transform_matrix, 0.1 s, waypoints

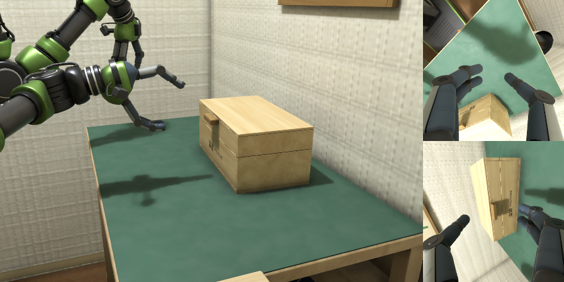R 455 11 184, 88 -4 -47, -47 3 -88, 82, tips 0 -50 146, 12 49 147, -12 49 147. L 427 350 202, 0 0 -100, 68 73 0, 36, tips 0 27 145, 12 -26 146, -12 -26 146. Base. Camera 268 -795 397, 32 89 -34, 94 -34 0
right matrix: -0.052 -0.472 0.880 0.455 -0.999 0.027 -0.044 0.011 -0.002 -0.881 -0.472 0.184; gripper: 0.082; thumb: 0.000 -0.050 0.146; index: 0.012 0.049 0.147; middle: -0.012 0.049 0.147
left matrix: -0.730 0.684 0.001 0.427 0.684 0.730 -0.002 0.350 -0.002 -0.001 -1.000 0.202; gripper: 0.036; thumb: 0.000 0.027 0.145; index: 0.012 -0.026 0.146; middle: -0.012 -0.026 0.146
base: 0.000 0.000 0.000

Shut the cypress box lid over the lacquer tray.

right matrix: -0.052 -0.524 0.850 0.444 -0.999 0.028 -0.043 -0.001 -0.002 -0.852 -0.524 0.201; gripper: 0.083; index: 0.012 0.048 0.147; middle: -0.012 0.048 0.147
left matrix: -0.730 0.684 0.001 0.428 0.684 0.730 -0.003 0.350 -0.003 -0.001 -1.000 0.202; thumb: 0.000 0.028 0.145
